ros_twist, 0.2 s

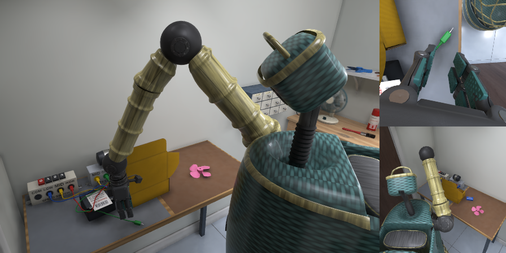R 612 -62 91, -7 -7 -100, -54 84 -2, 34. Base. Camera 142 582 820, 29 -86 -42, -94 -33 3

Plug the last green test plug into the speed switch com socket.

twist: {linear: {x: -0.029, y: -0.044, z: -0.025}, angular: {x: 0.03, y: 0.02, z: -0.11}}
gripper: {position: 0.034}
cmd_vel: {linear: {x: 0.000, y: 0.000}, angular: {z: 0.00}}
